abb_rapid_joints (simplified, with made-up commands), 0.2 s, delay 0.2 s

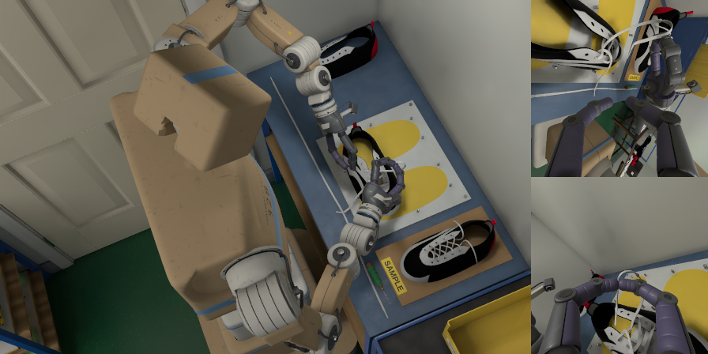R joints 9 9 -51 79 8 5 147, 449 29 148, 76 65 -9, 43 -59 -68, 0, tips 0 -8 130, 0 5 132. L joints 63 44 -97 105 -28 3 -111, 338 77 145, 4 -75 -66, 34 -61 71, 18, tips 0 18 145, 0 -17 146. Torso joints 621. Base. Camera 51 -580 1660, 5 43 -90, 92 -37 -12
T_ROB_R: MoveAbsJ [9.0,8.5,-50.7,78.9,8.5,5.1,147.0], v10, fine, tool0;
T_ROB_R: g_MoveTo 0.0;
T_ROB_R: Set_thumb [0.0,-8.2,130.0];
T_ROB_R: Set_index [0.0,4.7,131.6];
T_ROB_L: MoveAbsJ [63.0,43.9,-97.0,104.7,-28.0,2.7,-110.5], v10, fine, tool0;
T_ROB_L: g_MoveTo 18.2;
T_ROB_L: Set_thumb [0.0,17.7,145.5];
T_ROB_L: Set_index [0.0,-17.1,146.0];
Set_torso [620.9];
Set_base [0.0,0.0,0.0];

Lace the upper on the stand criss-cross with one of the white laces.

T_ROB_R: MoveAbsJ [13.4,-4.1,-47.9,56.2,10.5,19.0,149.9], v500, fine, tool0;
T_ROB_R: Set_thumb [0.0,-2.7,126.8];
T_ROB_R: Set_index [0.0,-4.4,125.6];
T_ROB_L: MoveAbsJ [69.0,40.8,-96.9,98.8,-43.0,2.9,-77.8], v150, fine, tool0;
T_ROB_L: g_MoveTo 20.5;
T_ROB_L: Set_thumb [0.0,18.6,145.6];
T_ROB_L: Set_index [0.0,-17.9,146.1];
Set_base [0.1,0.0,0.0];
